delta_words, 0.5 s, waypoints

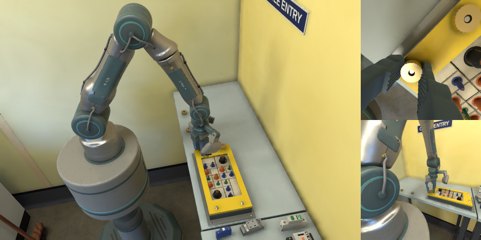R 0 913 798, 0 100 0, 59 0 -81, 26. Base. Camera 973, -7 67 74, 99 11 0

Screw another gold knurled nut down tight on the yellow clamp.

R left 3 near 1 cw 19 close 26 B500500500
